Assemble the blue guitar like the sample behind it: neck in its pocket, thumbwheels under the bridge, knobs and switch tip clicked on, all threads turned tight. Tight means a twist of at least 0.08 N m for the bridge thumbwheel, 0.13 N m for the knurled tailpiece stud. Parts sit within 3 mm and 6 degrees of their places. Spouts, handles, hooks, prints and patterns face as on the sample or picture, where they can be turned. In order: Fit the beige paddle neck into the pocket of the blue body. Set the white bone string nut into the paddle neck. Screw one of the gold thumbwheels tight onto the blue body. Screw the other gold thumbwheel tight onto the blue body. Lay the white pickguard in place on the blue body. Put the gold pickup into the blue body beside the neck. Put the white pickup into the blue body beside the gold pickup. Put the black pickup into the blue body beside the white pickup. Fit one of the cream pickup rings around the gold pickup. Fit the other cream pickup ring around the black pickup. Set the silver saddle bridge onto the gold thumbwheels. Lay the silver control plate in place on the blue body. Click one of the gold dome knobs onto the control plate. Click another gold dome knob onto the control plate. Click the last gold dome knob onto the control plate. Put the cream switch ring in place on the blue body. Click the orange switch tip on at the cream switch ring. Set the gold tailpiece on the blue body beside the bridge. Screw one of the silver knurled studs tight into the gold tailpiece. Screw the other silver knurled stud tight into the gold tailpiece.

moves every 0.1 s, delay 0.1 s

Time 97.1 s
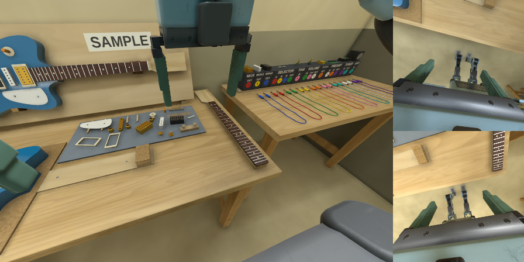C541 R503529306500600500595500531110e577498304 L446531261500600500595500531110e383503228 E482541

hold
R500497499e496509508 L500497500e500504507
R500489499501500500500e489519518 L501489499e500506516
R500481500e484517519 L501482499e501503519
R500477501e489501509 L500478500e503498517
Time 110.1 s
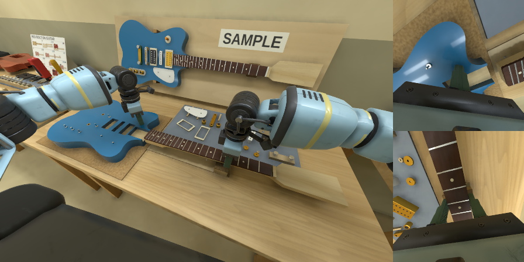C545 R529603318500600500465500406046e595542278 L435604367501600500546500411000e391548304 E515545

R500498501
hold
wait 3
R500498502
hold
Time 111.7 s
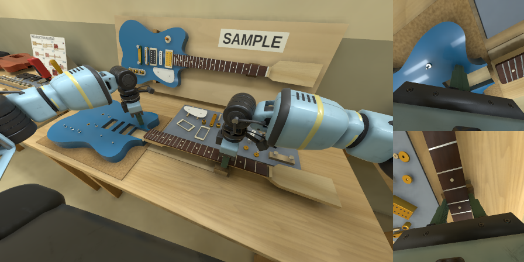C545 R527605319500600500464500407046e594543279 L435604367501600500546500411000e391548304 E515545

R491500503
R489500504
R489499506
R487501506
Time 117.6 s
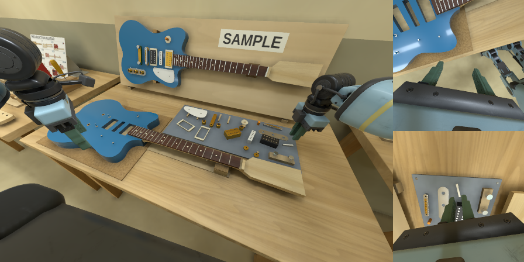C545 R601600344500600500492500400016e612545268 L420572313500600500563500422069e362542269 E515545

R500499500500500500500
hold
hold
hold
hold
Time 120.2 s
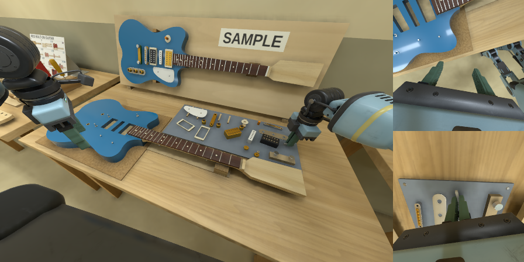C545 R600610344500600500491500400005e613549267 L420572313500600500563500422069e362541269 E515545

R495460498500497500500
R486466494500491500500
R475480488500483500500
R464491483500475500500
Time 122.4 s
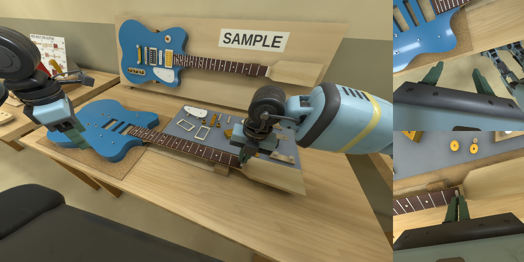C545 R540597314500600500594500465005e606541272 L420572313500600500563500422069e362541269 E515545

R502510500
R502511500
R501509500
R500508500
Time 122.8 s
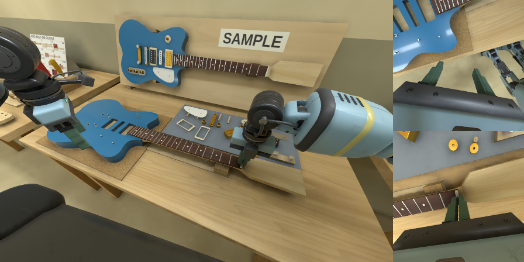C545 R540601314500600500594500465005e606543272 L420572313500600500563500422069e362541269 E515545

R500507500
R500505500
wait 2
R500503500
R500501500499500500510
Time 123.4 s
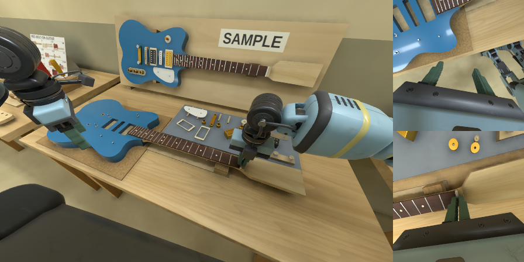C545 R540602314500600501594500465005e606544272 L420572313500600500563500422069e362541269 E515545

R500500500499500500509
hold
hold
hold
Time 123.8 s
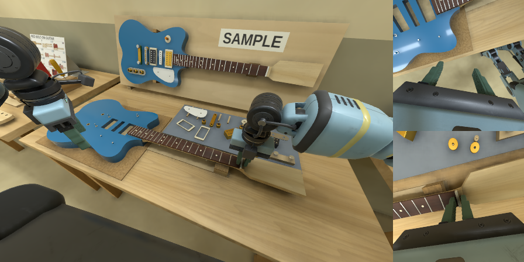C545 R540602314500600500594500465014e606544272 L420572313500600500563500422069e362541269 E515545

hold
R500496500
R501492500500500500486
R501493500
hold
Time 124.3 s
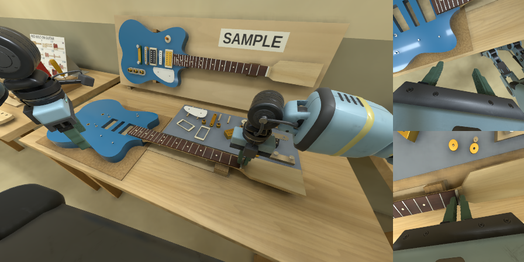C545 R540600314500600500594500465003e606543272 L420572313500600500563500422069e362541269 E515545

hold
hold
R500503500
R500506500
R500508500
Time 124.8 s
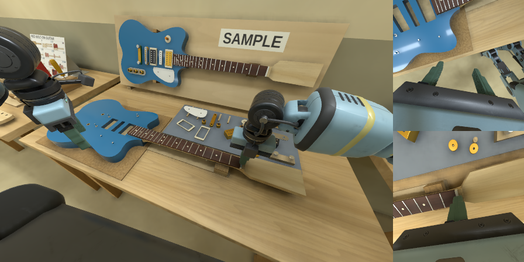C545 R540600314500600500594500465000e606543272 L420572313500600500563500422069e362541269 E515545

R500507500
R500506500
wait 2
R500501500
R500494500
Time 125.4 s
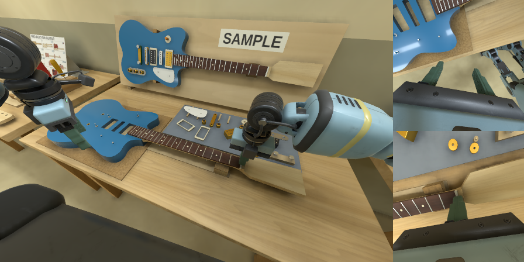C545 R540601314500600500594500465000e606544272 L420572313500600500563500422069e362541269 E515545

R500482500
R500474500
R500477500
R500485500
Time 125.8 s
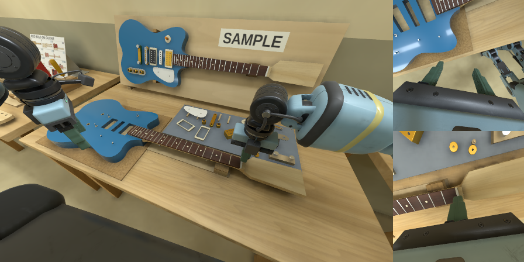C545 R540595314500600500594500465000e606540272 L420572313500600500563500422069e362541269 E515545

R500493501
hold
hold
hold
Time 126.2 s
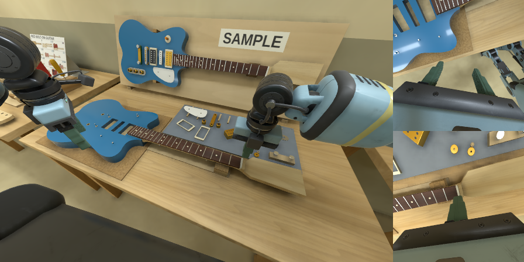C545 R540590314500600500594500465000e606539272 L420572313500600500563500422069e362541269 E515545

B500501501
B502503503
B505507506
B509511509
B511515513
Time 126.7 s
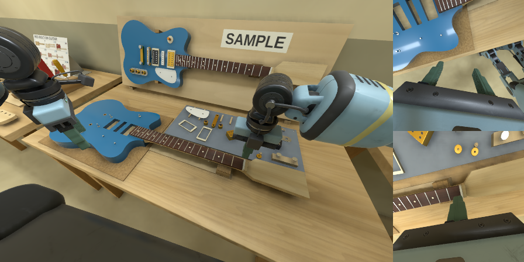C545 R540590314500600500594500465000e606539271 L420572313500600500563500422069e362541269 E515545

B513519516
B516522519
B518525521
B520528524
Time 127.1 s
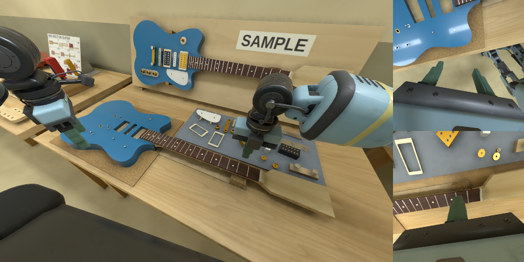C545 R540590314500600500594500465000e608539270 L420572313500600500563500422069e364541269 E515545

B522531526
R499500500 B523533528
B524535529
B525537531
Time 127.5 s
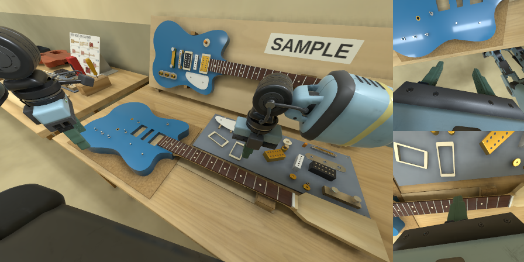C545 R540591314500600500594500465000e608539269 L420572313500600500563500422069e364541269 E515545

B526538532
B527538533
B528539533
B527539533
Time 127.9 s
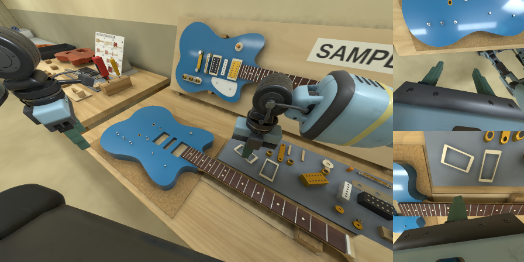C545 R540591314500600500594500465000e608539268 L420572313500600500563500422069e364541269 E515545

B527539533
B527538532
B526537531
B525536530
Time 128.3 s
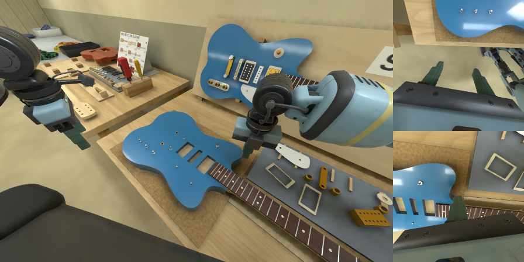C545 R540591314500600500594500465000e608539269 L420572313500600500563500422069e364541269 E515545

B523534529
B522531527
B520528524
B519526522
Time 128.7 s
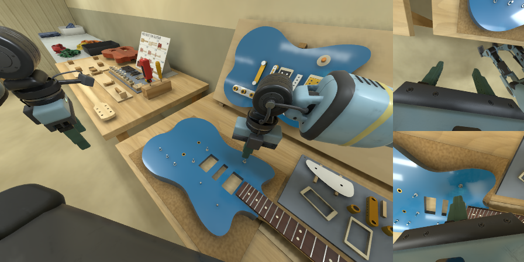C545 R540591314500600500594500465000e608539269 L420572313500600500563500422069e364541269 E515545

B517523520
B514520517
B511516514
B509512510
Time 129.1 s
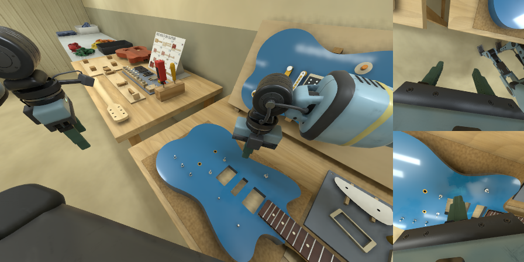C545 R540591314500600499594500465000e607539270 L420572313500600500563500422069e363541269 E515545

B506509507
B504505504
hold
hold
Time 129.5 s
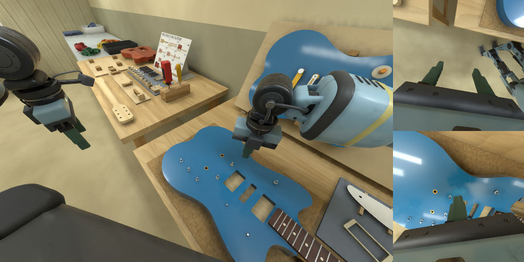C545 R540591314500600500594500465000e606539271 L420572313500600500563500422069e362541269 E515545

hold
hold
hold
hold
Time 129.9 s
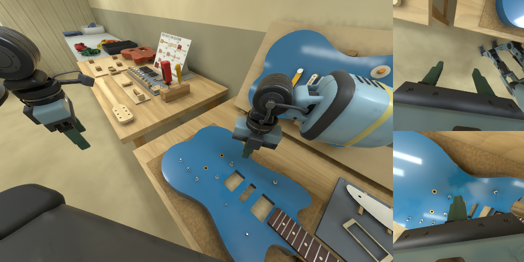C545 R540591314500600500594500465000e606539272 L420572313500600500563500422069e362541269 E515545

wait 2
E487500
E460500
E426500
E395500
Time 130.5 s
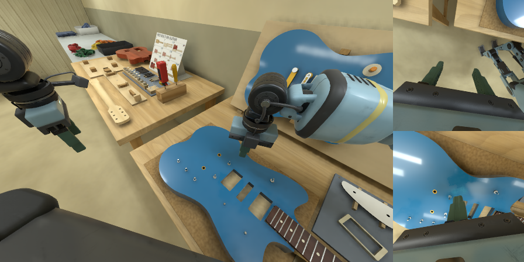C545 R536591316500600500595500470000e604539277 L416572308500600500567500426069e360541262 E512545

E377500
E375500
E389500
E418500
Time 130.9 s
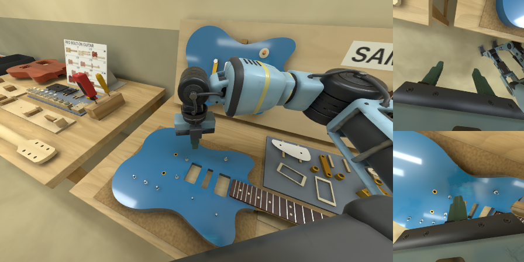C545 R493591322500600500598500517000e571539319 L390572259500600500594500465069e362541192 E484545

hold
hold
hold
hold
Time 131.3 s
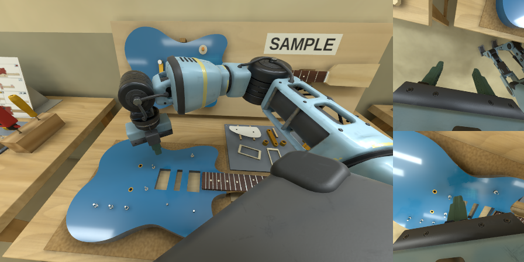C545 R468591315500600500590500544000e543539335 L386572227500600500600500493069e378541155 E468545

hold
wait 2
R508500501500501500531
R518501503500502500500
R533501506500504500500
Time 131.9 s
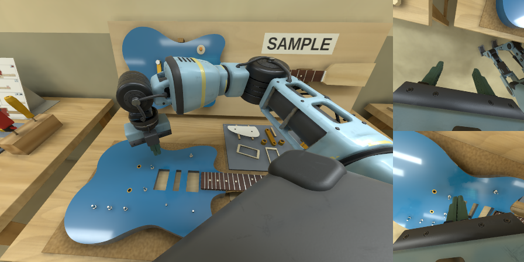C545 R470591316500600500590500544015e547539336 L386572227500600500600500493069e379541155 E468545

R546501508500506500500
R555501509500508500500
R559501509500508500500
R561502509500508500500e563500492
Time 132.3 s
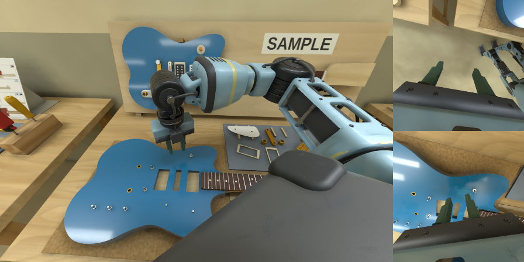C545 R487591319500600500593500536031e563540337 L386572227500600500600500493069e379541154 E468545

R562502510500508499500
R561501510500508499500
R561502510500508499500
R561502509500508500500
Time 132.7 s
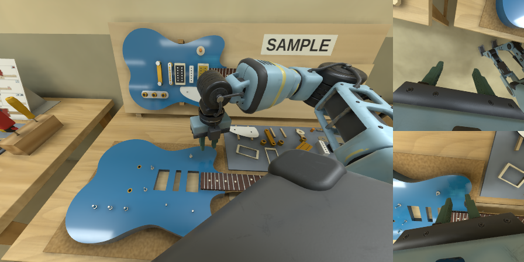C545 R514593324500600500597500525031e591542332 L386573227500600500600500493069e379541155 E468545

R561502508500508500500
R561501506500509499500
R561501504500509499500
R561502502500508499500
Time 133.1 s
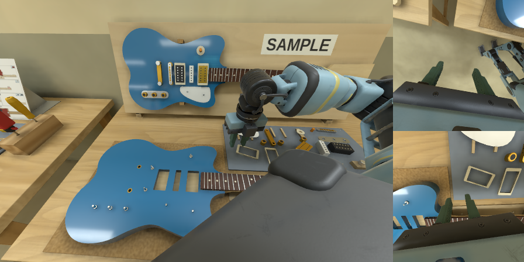C545 R540594328499600500599501512031e617544316 L386573227500600500600500493069e379541155 E468545

R561502500500508499500e541507446
R561501498500508500500e536510443
R561501496500508500500e529509440
R561501494500509500500e522506441
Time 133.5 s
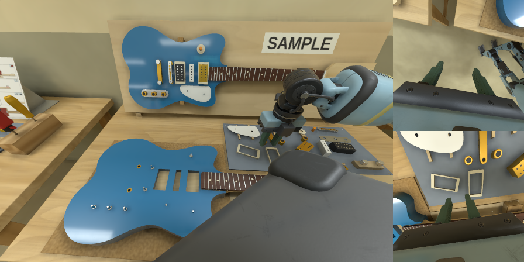C545 R568593328500600500600500500031e637546292 L386572226500600500600500493069e379541154 E468545

R561502492500509499500e516506443
R561502492500508499500e512506444
R561502491500508499500e506504450
R560503491500507499500e503503454
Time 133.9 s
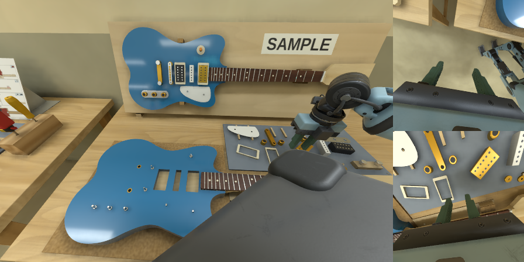C545 R594595326499600500599501487031e645549266 L386572227500600500600500493069e379541155 E468545

R557504491500507499500e500503462
R551508492500505500500e499502469
R543510494500503500500e498503478
R530510496
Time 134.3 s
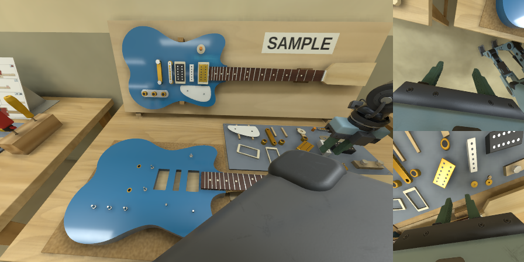C545 R619597322499600500597501478031e645551249 L386572227500600500600500493069e379541155 E468545

R519508497
R510503499
hold
hold
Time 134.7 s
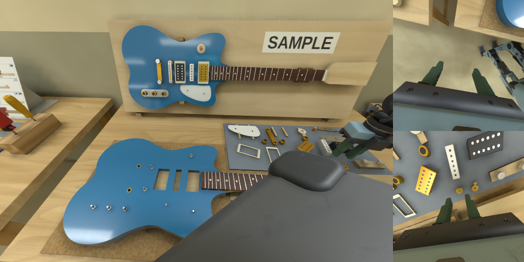C545 R629599320499600500597501476031e645550244 L386571226500600500600500493069e379541155 E468545

hold
hold
R501506500
R502513501
R502522501
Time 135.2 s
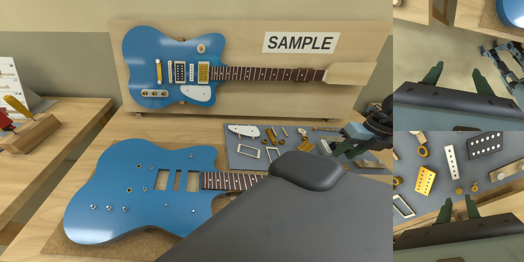C545 R630601320500600500597500477031e645550244 L387571226500600500600500493069e379541155 E468545

R501526501e500506500
R500522500e500506500
R500515500e500503500
R500508500e500501499
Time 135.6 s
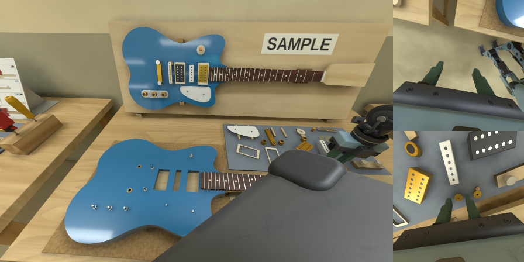C545 R630612321500600500597500477031e645554245 L386573227500600500600500493069e379541155 E468545

Re500501499
hold
R500500500500500500479
hold
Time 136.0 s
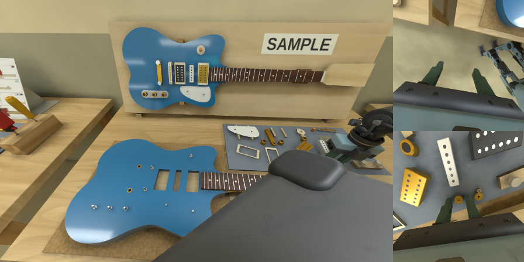C545 R630613321500600500597500476031e645553245 L386572227500600500600500493069e379541155 E468545

hold
hold
hold
hold
R500492500
